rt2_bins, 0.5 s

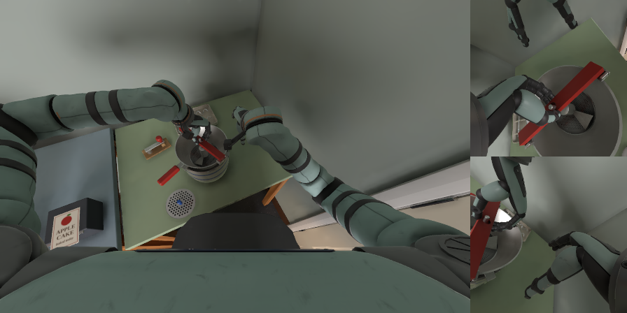R 428 -12 235, 20 6 -98, 95 26 20, 81, tips 13 -10 103, 18 89 104, 3 90 105. L 413 119 191, -19 15 -97, -74 63 24, 19, tips 12 -23 104, 20 -55 105, 5 -55 105. Base. Camera 95 1 638, 49 0 -87, 0 -100 0

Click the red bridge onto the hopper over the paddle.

0 128 128 128 128 128 128 0 128 128 128 128 128 128 128 128 128 126 130 123 107 103 129 240 128 128 128 128 128 128 128 128 128 128 128 128
